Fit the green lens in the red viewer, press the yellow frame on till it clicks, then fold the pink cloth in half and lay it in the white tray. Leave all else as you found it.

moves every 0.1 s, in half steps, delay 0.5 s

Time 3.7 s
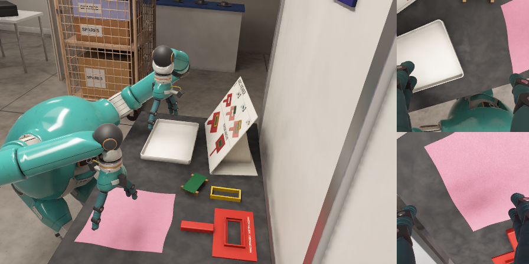C530 R450665418500600500549500587126t500425646i512574647m488574647e381625399 L476639511500600499451499413126t500575645i512426647m488426647e486612578

hold
R500496500 L500496500
R500488500e503500497 L499488501e509502492
R499476501e504494496 L497476500e513500488
R499466501e503484497 L499466501e510488488
R499456501e503476500 L500458500e505476490
R500448500499500499500e504470502 L500450500499500499500e496464493
R500448500e506468503 L500448500e493458495
R500452500500500500500e504466504 L499450501e492456497
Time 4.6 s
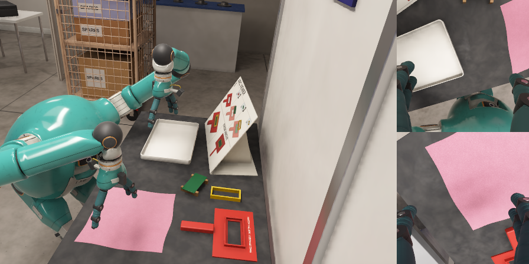C530 R450663418500600500549500587126t500425646i512574647m488574647e381625399 L475637511500600499451499413126t500575645i512426647m488426647e487612578

R500458500e503466503 L500458500e492458500
R500462500e503468503 L500460500e493460501
R500458500e503466503 L500458500e493458501
R500456500e501464504 L500456500e492456500
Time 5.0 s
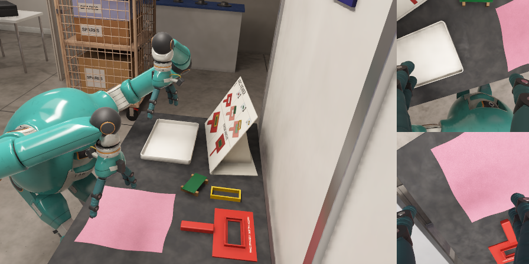C530 R450653418500600500549500587126t500425646i512574647m488574647e382620399 L475627511501600498451499413126t500575645i512426647m488426647e488607575

R500458500e501464504 L500460500e493458501
R500458500e501464504 L500460500e493458501
R500460500e498462504 L499460499e493458501
R500460500e498462504 L499460499e493458501
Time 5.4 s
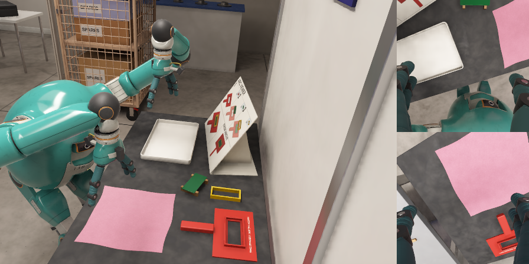C530 R450643418500600500549500587126t500425646i512574647m488574647e383613400 L475617511501600499451499413126t500575645i512426647m488426647e486598575

R500460500e498462504 L500458500e493458501
R500458500e498462504 L501458501e493458501
R500458500e498460504 L499458501e493458501
R500456500e497458506 L499456501e491456502
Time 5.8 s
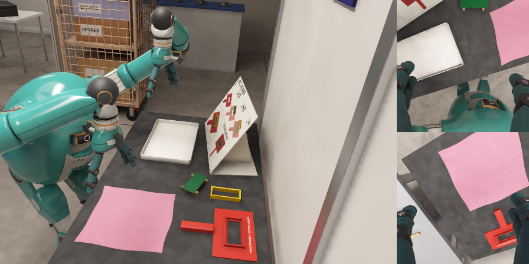C530 R450633418500600500549500587126t500425646i512574647m488574647e383605401 L475608511501600499451499413126t500575645i512426647m488426647e484589576

R500456500e498458507 L500456500e490456501
R500462500e498462507 L501462499e492460500
R501470499e495464507 L501468499e493464501
R503478500e495466507 L501478499e493464507
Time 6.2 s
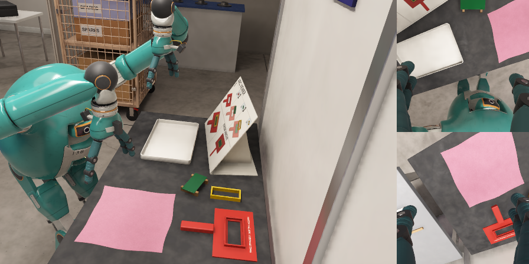C530 R450625418500600500549500587126t500425646i512574647m488574647e383597402 L475599511501600499451499413126t500575645i512426647m488426647e483579576

R503492500501500501500 L504492499e496478504
R501504499 L504502499501500501500
hold
hold
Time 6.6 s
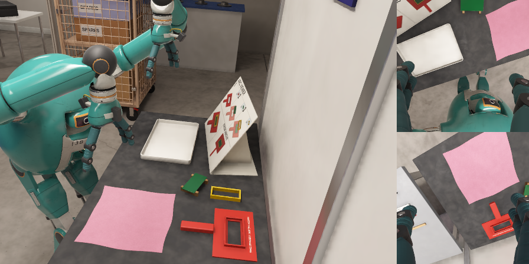C530 R450616418500600500549500587126t500425646i512574647m488574647e383588403 L475590511501600499451499413126t500575645i512426647m488426647e481570576

hold
hold
B500499502
B502497509
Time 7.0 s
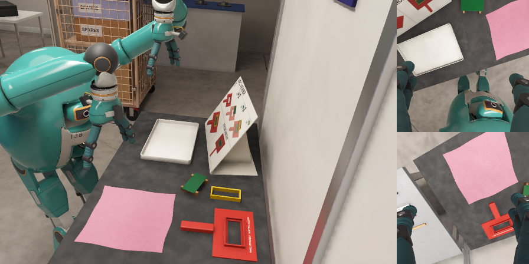C530 R450615418499600501549500587126t500425646i512574647m488574647e383584404 L476590511500600500451500413126t500575645i512426647m488426647e480566577

B505494521
B507491535
B510487547
B512484556
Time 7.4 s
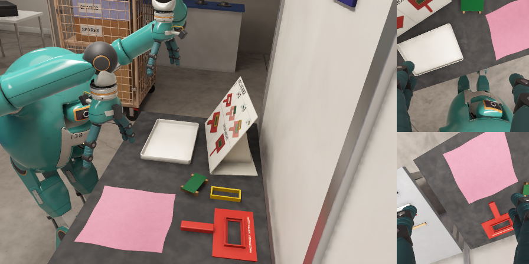C530 R450615418499600500549500587126t500425646i512574647m488574647e382584404 L476589511500600499451499413126t500575645i512426647m488426647e480566577

B514482565
B515481571
B517480575
B517479577
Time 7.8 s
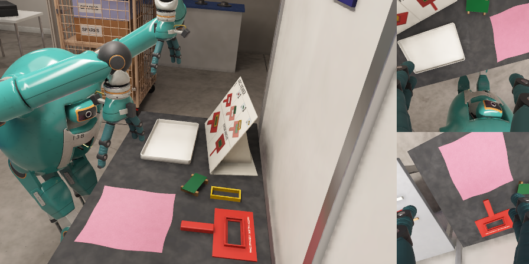C530 R459614421500600500542500591126t500425646i512574647m488574647e390584402 L478589516500600499458499409126t500575645i512426647m488426647e478566580

B517480576
B516481573
B515482568
B513483561
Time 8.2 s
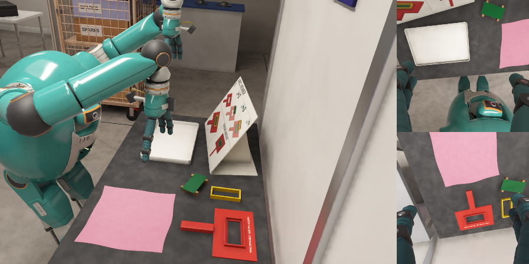C530 R482614431499600500524500597126t500425646i512574647m488574647e417584400 L481589528501600499477499403126t500575645i512426647m488426647e469566591

B511485553
B508489542
B506492530
B504495517
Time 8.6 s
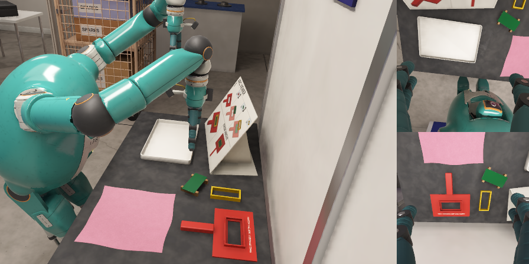C530 R505614448499600500501500600126t500425646i512574647m488574647e449584403 L483589542501600499499499400126t500575645i512426647m488426647e456566601

hold
hold
hold
hold
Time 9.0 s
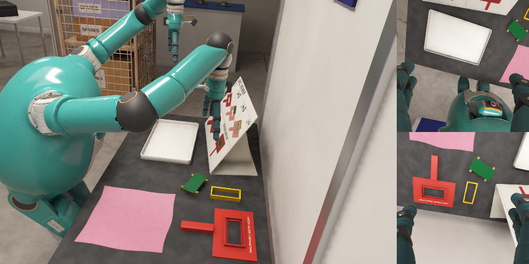C530 R518615462499600500487500599126t500425646i512574647m488574647e471584410 L482589552501600500514500401126t500575645i512426647m488426647e446566607

hold
hold
hold
hold
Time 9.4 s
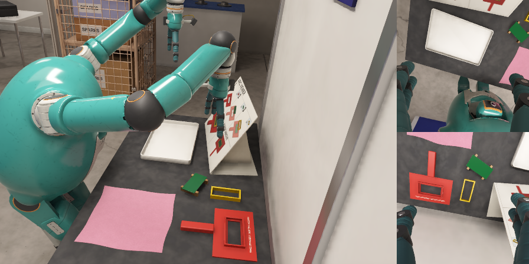C530 R519614464499600500485500599126t500425646i512574647m488574647e475584412 L482589553501600500516500401126t500575645i512426647m488426647e444566608

hold
hold
hold
hold
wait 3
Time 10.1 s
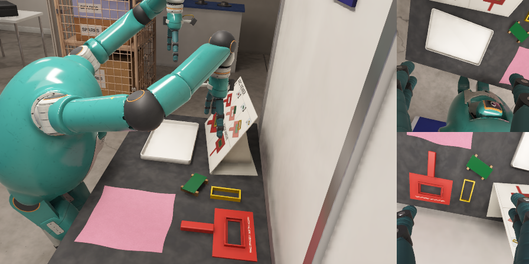C530 R519614464500600500485500599126t500425646i512574647m488574647e475584412 L481589553501600500516500401126t500575645i512426647m488426647e444566607

R497520506500492500500t500506500i500494500m500494500e499502496
R492542512500482500500t500512500i500488500m500488500e496502490
R488566519500470500500i500489500m500489500e499512490
R484584523500462500500t500510499i500490499m500490499
R481598526500458500500t500507500i500489500m500489500
R480602529501456499500t500506500i500489500m500489500
R480604529503454500500t500506500i500488500m500488500
R479604530501454501500t500506500i500489498m500489498
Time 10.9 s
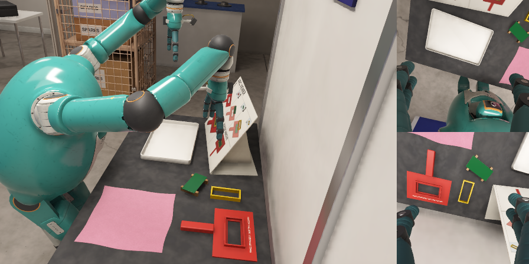C530 R518619465500600500478500598120t500431646i512568647m488568647e474584411 L481588553501600500516500401126t500575645i512426647m488426647e444566608

R480604532500454500500t500507500i500489494m500489494
R482602530501456499500t500508500i500488488m500488488
R482594528501458499500t500509498i500494493m500494493
R484584523501464499500t500509495i500496493m500496493
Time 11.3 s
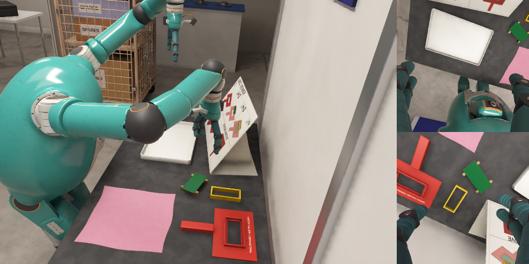C530 R515639471500600499450501587095t500442646i512554647m488554647e476592409 L482589553501600500516499401126t500575645i512426647m488426647e444566607

R488562517500474500500t500509491i500499497m500499497
R491542511500482500500t500506493
R495520507501490499500t500505493
Rt500504498i500499500m500499500
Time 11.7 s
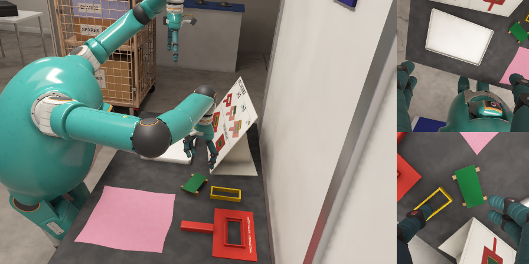C530 R511661478500600500424500565073t500449646i512539641m488539641e479602411 L482589553501600500516500401126t500575645i512426647m488426647e444566607

R500500500t500506501i500495499m500495499
Rt500500499i500500501m500500501
R501502499t500499497i500501500m500501500
R503518497t500498497
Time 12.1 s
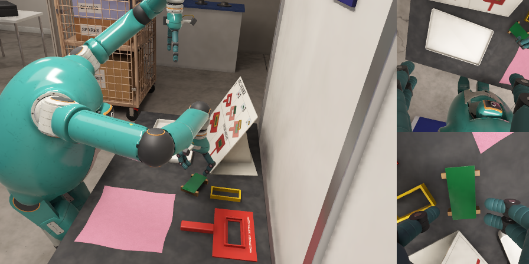C530 R508676481500600500412500547057t500461638i512535635m488535635e481609413 L482589553501600500516500401126t500575645i512426647m488426647e444566607

R502536496
R502544496499498501500
R503544497
R501540499500500500500
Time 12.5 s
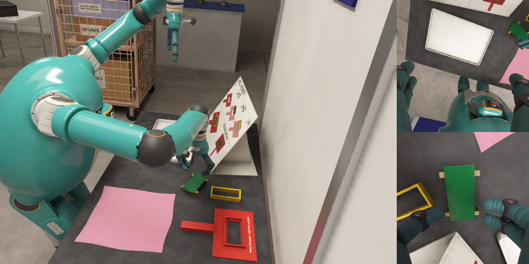C530 R508677482500600500411500546049t500466636i512532634m488532634e481610413 L481589553501600500516500401126t500575645i512426647m488426647e444566607

R500532500
R499518501
hold
hold
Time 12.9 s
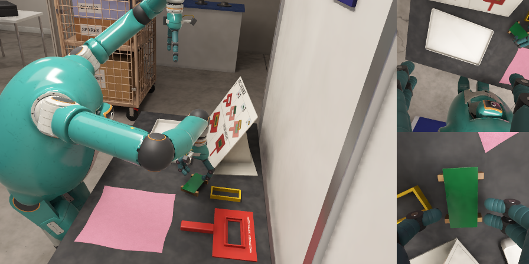C530 R508683481500600500411500545054t500464633i512535635m488535635e481613413 L481589553501600500516500401126t500575645i512426647m488426647e444566607

hold
Rt500506496i500495496m500495496
hold
hold
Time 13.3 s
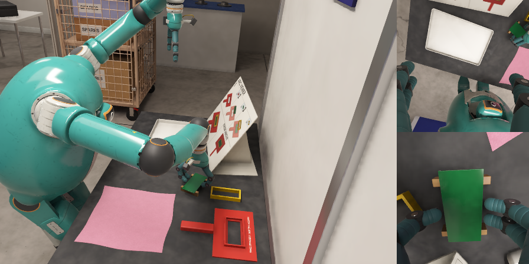C530 R509689481500600500411500545054t500464633i512535635m488535635e481617414 L481589553501600500516500401126t500575645i512426647m488426647e444566607

Rt500501499i500496499m500496499
Ri500495500m500495500
Rt500501500i500495500m500495500
Rt500500501i500499499m500499499
Rt500504500i500498498m500498498
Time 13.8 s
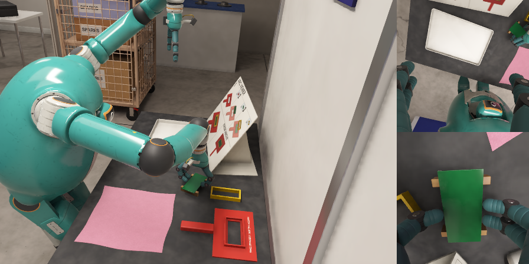C530 R508690481500600500411500545046t500468631i512531632m488531632e481617414 L481589553501600500516500401126t500575645i512426647m488426647e444566607

Rt500508499i500496498m500496498
Rt500508498i500495498m500495498
Rt500508496i500494498m500494498
R500500500
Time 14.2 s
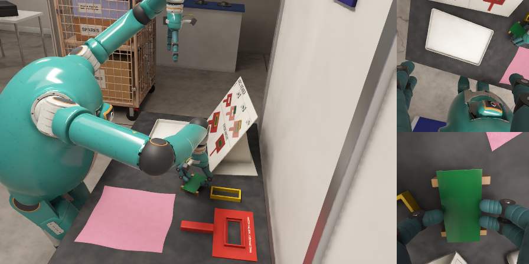C530 R508689481500600500411500545044t500467630i512528631m488528631e481617414 L481589553501600500516500401126t500575645i512426647m488426647e444566607

R500498500
R500496500
R500494500
R500492500
R500484500
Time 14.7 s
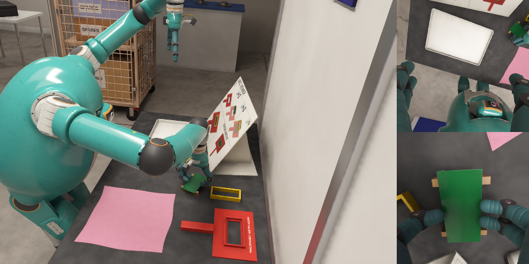C530 R508689481500600500411500545043t500468631i512529630m488528630e481617414 L481589553501600500516500401126t500575645i512426647m488426647e444566607

R501470499500498500500
R507458490500496500500
R518454472500490500500
R530466447500486500500
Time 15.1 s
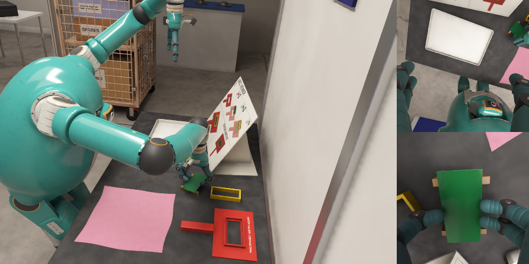C530 R508689481500600500411500545044t500468630i512529630m488528630e481616413 L481589553501600500516500401126t500575645i512426647m488426647e444566607

R545482423500484500500
R553496407500484500500
R555502403500484500500
R558502403500484500500
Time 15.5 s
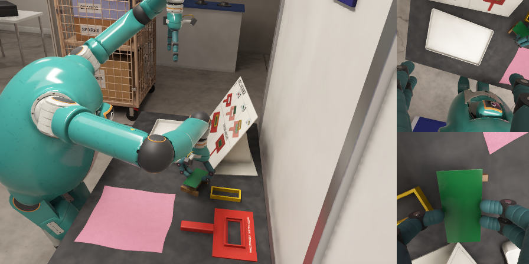C530 R509682479500600500410500543044t500468630i512529630m488528630e480613412 L481589553501600500516499401126t500575645i512426647m488426647e444566607

R558500403499484499500
R556500405499482499500
R555500403499482499500e493494490
R552504409497484500500
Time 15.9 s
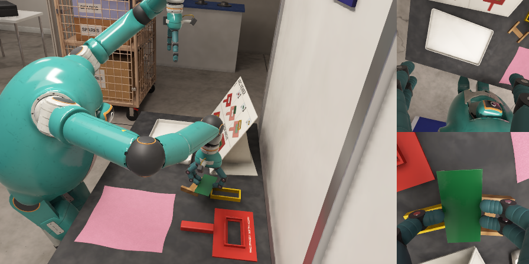C530 R519678463499600500405499532044t500468630i512529630m488528630e476610405 L481589553501600500516499401126t500575645i512426647m488426647e444566608

R547508418499486499500
R533518442500488500500
R515530472500490500500
R503528494499494499500
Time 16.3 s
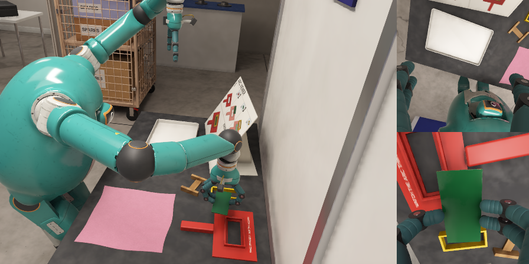C530 R531678442499600500402499520044t500468630i512529630m488528630e472610399 L481589553501600500516499401126t500575645i512426647m488426647e444566608

R500514500
hold
hold
R500512500
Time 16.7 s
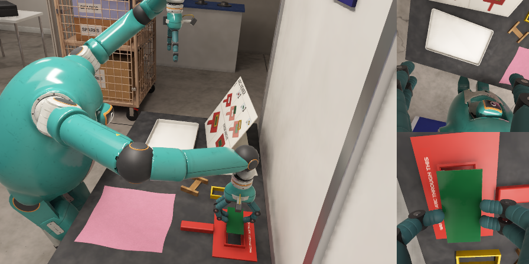C530 R540681427499600501401499510044t500468630i512529630m488528630e472611399 L481589553501600500516499401126t500575645i512426647m488426647e444566607

R500522503
R501526504
R503522503
R501518501
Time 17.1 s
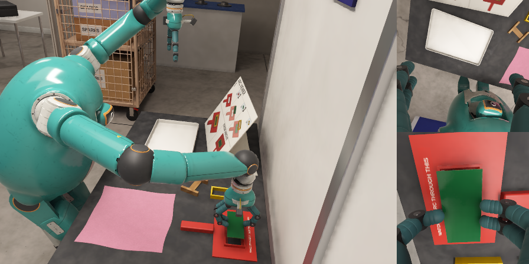C530 R540684427500600500400500509044t500468630i512529630m488528630e472613399 L481589553501600500516500401126t500575645i512426647m488426647e444566607

R500512500
R500506500
hold
hold
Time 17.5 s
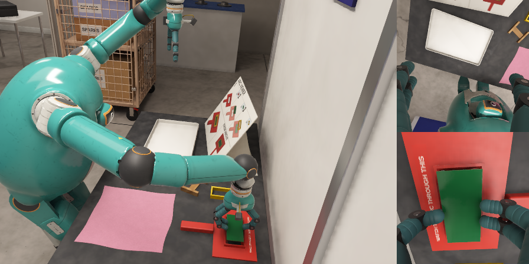C530 R540688427500600500400500509044t500468630i512529630m488528630e472614400 L482589553501600500516500401126t500575645i512426647m488426647e444566607

R500500500503500500500t500506497i500496499m500496499
Rt500502499i500499500m500499500
R499500499500500500500t500499501i500501500m500501500
Rt500498503i500502500m500502500
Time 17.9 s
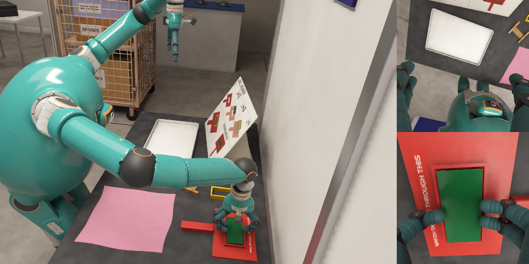C530 R540691427500600500400500509044t500468630i512529630m488528630e473616400 L481589553501600500516500401126t500575645i512426647m488426647e444566607

Rt500496506i500504501m500504501
Rt500498503i500506504m500506504
Rt500498500
hold
Rt500498498
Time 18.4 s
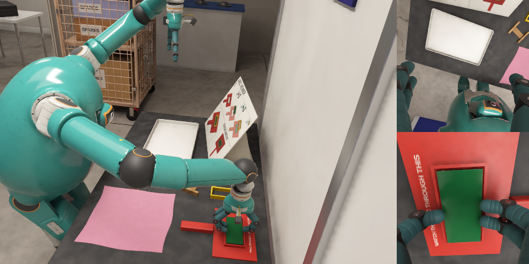C530 R540691427499600501400499509044t500468630i512529631m488529631e473616400 L481589553501600500516500401126t500575645i512426647m488426647e444566607

hold
R501500501
R501498501t500498500
R500496500t500498501
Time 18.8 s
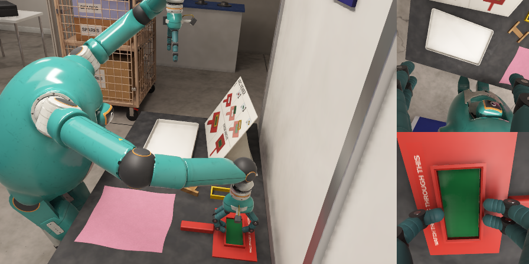C530 R540690427500600501400500509050t500467633i512534634m488534634e472616400 L481589553501600500516499401126t500575645i512426647m488426647e444566607

Rt500499502
R500498500
hold
hold
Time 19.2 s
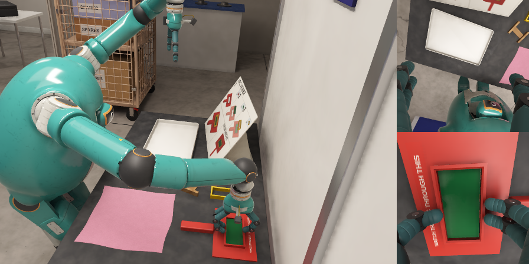C530 R540691427500600501400500509052t500466631i512535635m488535635e473616400 L481589553501600500516500401126t500575645i512426647m488426647e444566607

R500496500
R500490500
R500478500500496500500
R500466500500490500500
